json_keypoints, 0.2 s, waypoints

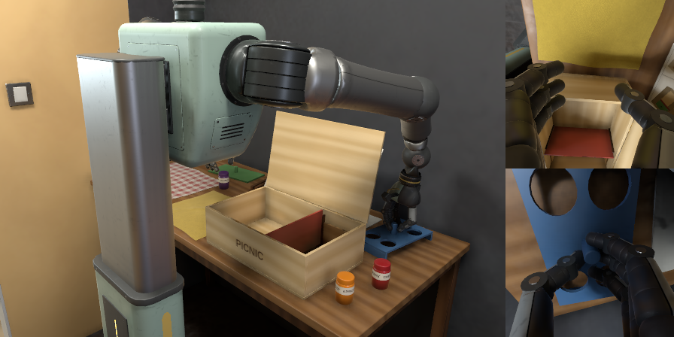R 646 -207 857, -1 13 -99, 15 98 13, 8, tips 0 -13 144, 23 5 145, 0 14 147, -23 3 144. L 344 271 1013, 0 1 -100, 100 1 0, 59, tips 0 39 145, 23 -37 147, 0 -38 147, -23 -38 146. Base. Camera -472 -757 1437, 65 69 -32, 73 -68 0
{"right": {"points": [647.5, -222.7, 976.3, 644.2, -220.6, 855.5, 648.6, -192.8, 859.2], "thumb": [0.0, -12.6, 144.1], "index": [23.0, 5.0, 145.0], "middle": [0.0, 13.5, 147.2], "ring": [-23.0, 3.3, 144.3]}, "left": {"points": [344.2, 270.5, 1133.5, 383.7, 271.9, 1013.4, 304.4, 271.0, 1013.6], "thumb": [0.0, 39.5, 144.8], "index": [23.0, -37.4, 147.0], "middle": [0.0, -37.5, 146.8], "ring": [-23.0, -37.7, 146.5]}, "base": [0.0, 0.0, 0.000]}

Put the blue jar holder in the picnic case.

{"right": {"points": [647.4, -223.0, 1004.0, 644.2, -216.8, 883.8, 647.5, -197.3, 886.4], "thumb": [0.0, -4.4, 140.5], "index": [23.0, 2.2, 143.6], "middle": [0.0, 3.5, 143.2], "ring": [-23.0, 2.8, 144.1]}, "left": {"points": [344.2, 271.2, 1133.1, 383.9, 272.6, 1013.1, 304.5, 270.6, 1013.1], "thumb": [0.0, 38.9, 144.8], "index": [23.0, -37.3, 147.0], "middle": [0.0, -37.2, 146.8], "ring": [-23.0, -37.5, 146.5]}}
